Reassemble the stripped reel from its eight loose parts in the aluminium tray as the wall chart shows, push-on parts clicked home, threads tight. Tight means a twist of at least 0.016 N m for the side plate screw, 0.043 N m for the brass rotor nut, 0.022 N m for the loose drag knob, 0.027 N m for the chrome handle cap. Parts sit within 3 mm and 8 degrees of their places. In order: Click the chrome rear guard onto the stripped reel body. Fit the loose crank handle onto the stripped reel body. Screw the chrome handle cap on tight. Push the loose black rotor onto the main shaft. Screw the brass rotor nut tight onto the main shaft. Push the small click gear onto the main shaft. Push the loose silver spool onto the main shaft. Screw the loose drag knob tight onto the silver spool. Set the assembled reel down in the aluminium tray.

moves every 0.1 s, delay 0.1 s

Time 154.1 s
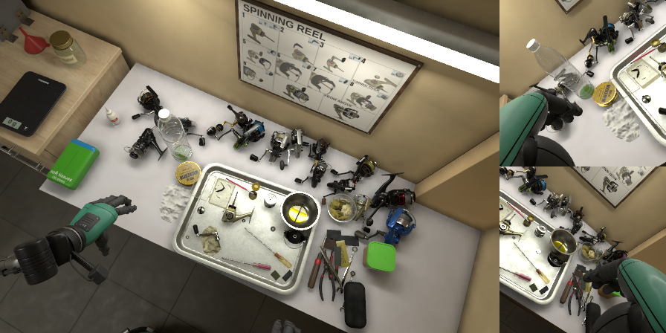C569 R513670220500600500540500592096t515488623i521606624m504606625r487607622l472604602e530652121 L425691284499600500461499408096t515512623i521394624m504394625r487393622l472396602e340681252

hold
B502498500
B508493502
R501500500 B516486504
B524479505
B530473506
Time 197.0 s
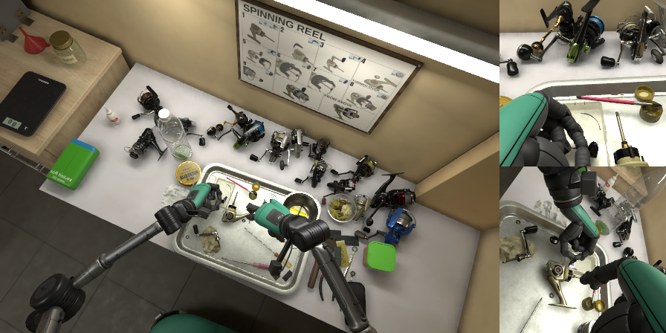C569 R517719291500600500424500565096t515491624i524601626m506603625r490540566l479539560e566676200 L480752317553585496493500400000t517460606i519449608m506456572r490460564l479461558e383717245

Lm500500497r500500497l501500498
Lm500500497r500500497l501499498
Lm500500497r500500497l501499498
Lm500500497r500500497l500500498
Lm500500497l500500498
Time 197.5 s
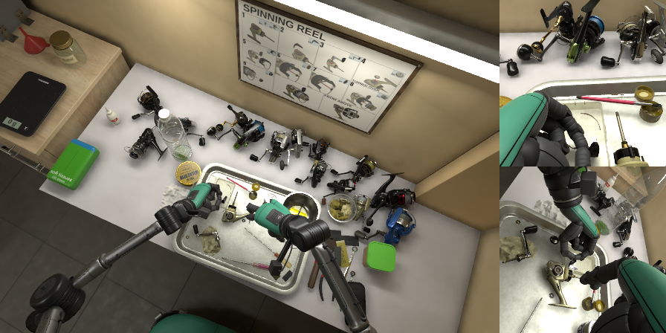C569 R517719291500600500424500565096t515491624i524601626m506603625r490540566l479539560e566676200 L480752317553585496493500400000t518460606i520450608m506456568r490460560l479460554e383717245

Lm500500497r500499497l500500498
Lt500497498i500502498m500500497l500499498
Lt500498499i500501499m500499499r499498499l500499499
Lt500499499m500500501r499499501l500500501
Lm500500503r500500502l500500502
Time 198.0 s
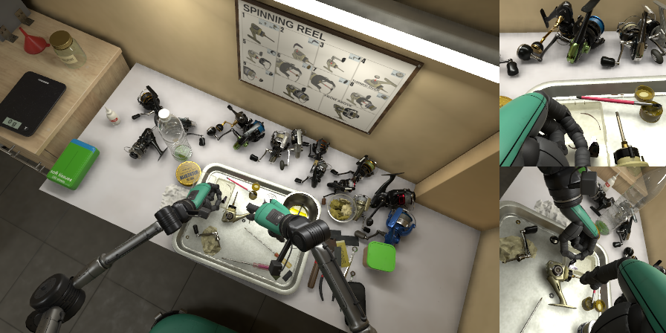C569 R517719291500600500424500565096t515491624i524601626m506603625r490540566l479539560e566676200 L480752317553585496493500400000t517460606i519449608m507456564r490458557l479459552e383717245

L498495500r500500502
L496491500m500500502r500500502l501500502
L495488500
L494488500m500500501e492494503
L491485501t500501499i500498499m500500502r500501501l500501501
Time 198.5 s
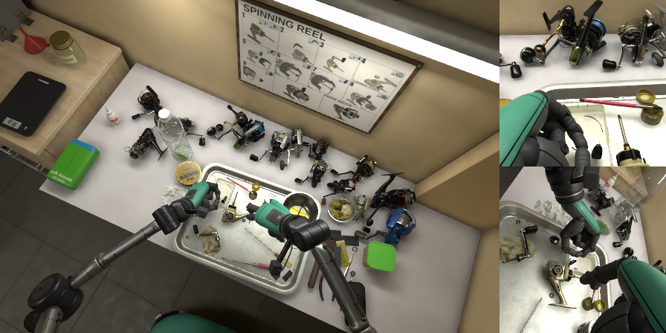C569 R517719291500600500424500565096t515491624i524601626m506603625r490540566l479539560e566676200 L479749317553585496493500400000t517460606i519449608m507456567r490458560l479459555e381716245

R499501501500499500500 L487482501t500507501i499491500m500501504r500500502l501501503
R491505506502494501500 L486480500t500510501i498487500m500502504r500500502l500502503
R482511512504489502500e488507514 L485482499500499499500t500509502m500501504r500500502l500501503
R476515515505486503500e484510518 L484486498501493498500t500505500r500500502
R476515516505486503500 L483489496502486496500m500499502r500500502l500500502
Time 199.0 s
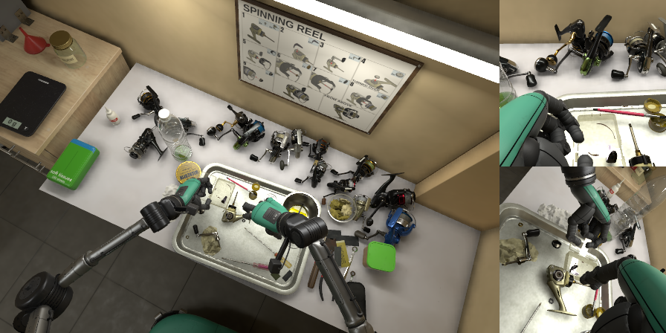C569 R512722294498600504418496557096t515491624i524601626m506603625r490540566l479539560e562678205 L472740317553584497494500400008t517470607i518436608m507458572r490459563l479461558e375713245

R477515516505486503500 L483492494502482495500t500500499r500500502
R478514516506486503500 L484493494503481495500
R479516515506486503500 L484495493503481495500i500501500r500501501
R482517513505487503500 L484496493503481495500r500501501e495508486
R487519509503492502500 L484495493503481495500
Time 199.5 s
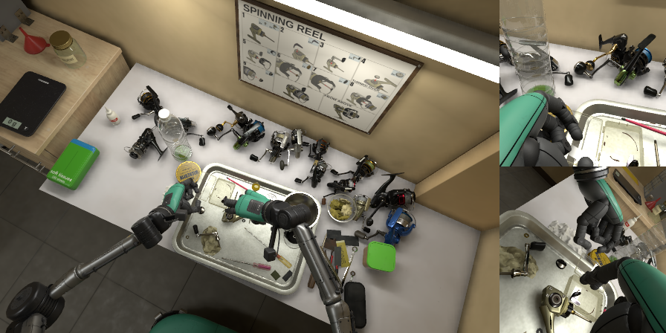C569 R501730303491599511407487535096t515491624i524601626m506603625r490540566l479539560e551685213 L464736315558579518525504403009t517470606i518436608m507457574r490459566l478461560e370717238

R492519505 L485495493503481495500
R496513502 L485495493503481495500
L485495493503481495500
L485495493503481495500
L485495493503481495500e507509492
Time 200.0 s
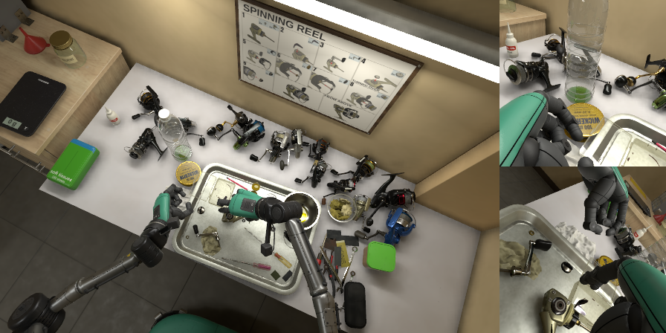C569 R498737305489599512406486530096t515491624i524601626m506603625r490540566l479539560e547688215 L456733312555572541555505417009t517470606i518436608m507457574r490460566l478461560e371722231

L486495493502481495500
L486495493502481496500
R500500500 L486496493503481496500
L486495494503481495500
L486495494503481495500
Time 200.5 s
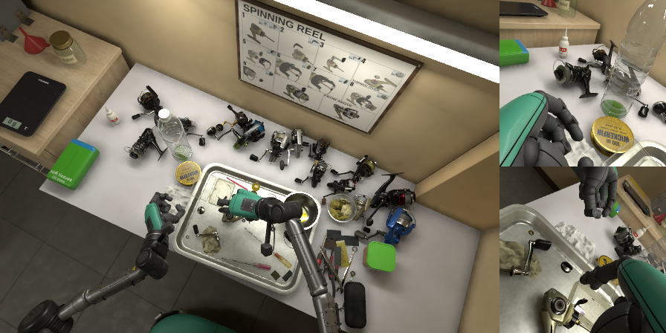C569 R498737305489599512406486530096t515491624i524601626m506603625r490540566l479539560e547688215 L448730310544565561579503439009t517470606i518436608m507457574r490460566l478461560e376727228

L487495494502483495500e513507498
L492498496501489497500e508504500
L497499498501495499500e504501501
hold
hold
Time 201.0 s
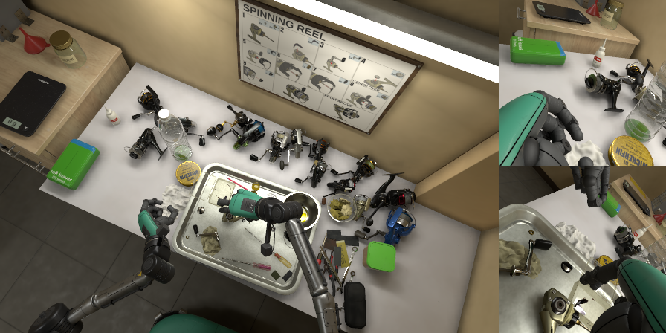C569 R498737305489599512406486530096t515491624i524601626m506603625r490540566l479539560e547688215 L443728308535561571590500456009t517470606i518436608m507457574r490460566l478461560e379729227

hold
R500507501t500503501m500499500
R499515502t500508502i500499500m500496500r500500498l500500499
R499519503t500502500i500502499m500499500r500500499
R498518503t500507501i499500500m500497500r500500499
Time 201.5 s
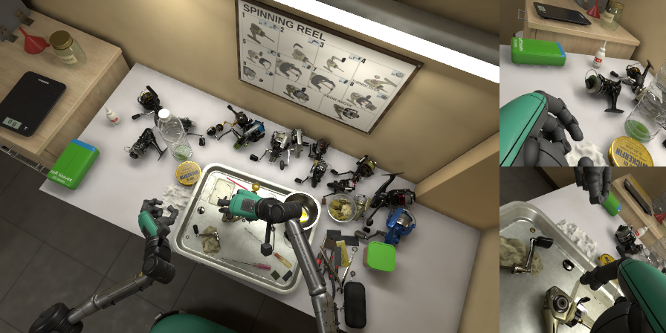C569 R498741305489599512406486530089t515495625i524599627m506601625r490540565l479539559e546690215 L444728308535561571590500456009t517470606i518436608m507457574r490460566l478461560e380729227

R498515502t500496499i500504499m500501500r500500501l500500501
R498514502
R498513502
R499512502
R500507501
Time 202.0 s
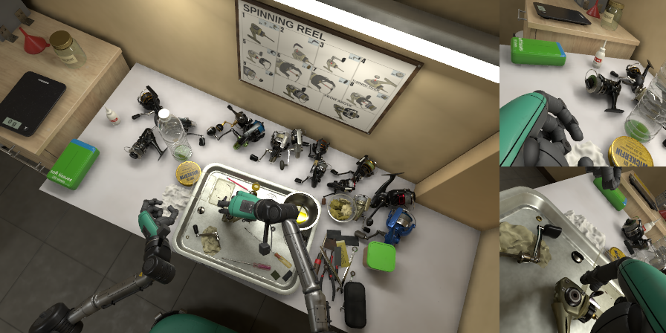C569 R497749306489599512406486530094t515492624i524602626m506602625r490540566l478539560e542693216 L444728308535561571590500456009t517470606i518436608m507457574r490460566l478461560e380729227

Re500497501
hold
hold
L500500500
Rt500505500i500498500m500495500
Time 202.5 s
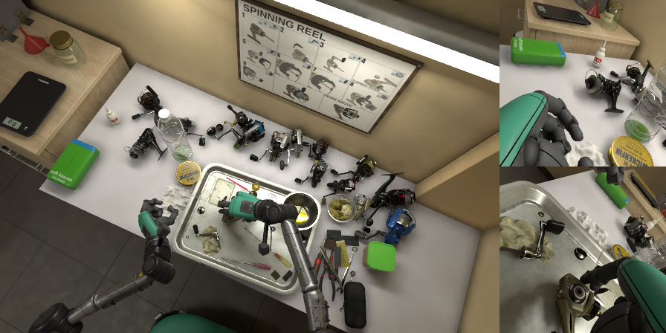C569 R497750307489599512406486530094t515492624i524602626m506602625r490540566l478539560e542692217 L444728308535561571590500456009t517470606i518436608m507457574r490460566l478461560e379729227

hold
Rt500504500i500497500m500495500
Rt500498500i500497499m500495500
R500500500500499500500t500498500i500497499m500495500
Ri500496500m500495500
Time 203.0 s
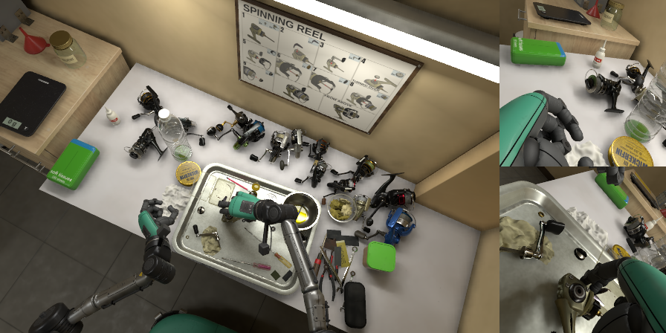C569 R497750307489599512406486530086t515495624i523597625m506596625r490540566l478539560e542692217 L444728308535561571590500456009t517470606i518436608m507457574r490460566l478461560e380729227

Ri500494500m500495500
R500500499i500497500m500495500
Ri501500500m500495500
Ri500501500m500495500
Rm500495500
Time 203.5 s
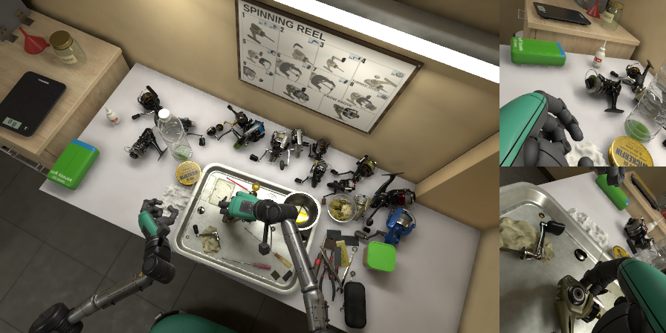C569 R496749306489599512406485529084t515493624i524595625m506591625r490540566l478539560e542692217 L444728308535561571590500456009t517470606i518436608m507457574r490460566l478461560e380729227

Rt500508501i500495500m500497500l501500499
Rt501522503i499489501m500491500r500500497l501500497
Rt501519502
Rt501519502i499488501m500490500r500500497
Rt501518501i499485501r500500497l500500498
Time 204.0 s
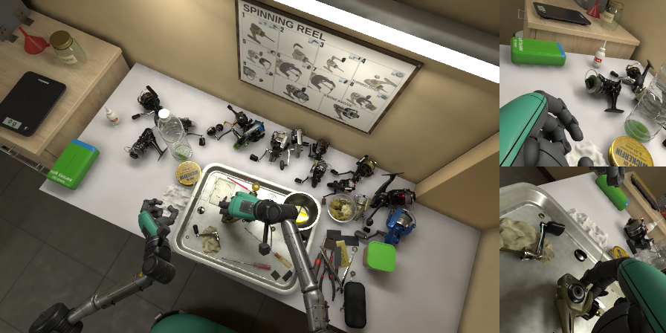C569 R496749306488599512406485529078t515498625i524595625m506588625r490540563l479539557e542692217 L444728308535561571590500456009t517470606i518436608m507457574r490460566l478461560e380729227

Rt501519501m500492499l500500498
Rt501521501i498485501m500492499r500501497l500501498
Rt502523501i498485500m500492499l500501498
hold
Rt502525500i498483500m500491499r500501498l500501498
